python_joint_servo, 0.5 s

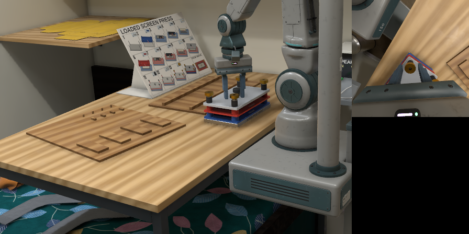R joints 4 -2 -15 141 -1 41 -150, 329 -91 948, 0 0 -100, 74 67 0, 41. Torso joints 480. Base. Camera -539 1342 1461, 58 -75 -33, -80 -59 -7
arm.servo_j([0.063, -0.034, -0.256, 2.462, -0.017, 0.709, -2.610])
arm.gripper.move(0.041)
torso.move(0.480)
base.move(0.000, 0.000, 0.000)

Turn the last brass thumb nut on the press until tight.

arm.servo_j([0.064, -0.034, -0.257, 2.462, -0.015, 0.709, -2.611])
arm.gripper.move(0.000)
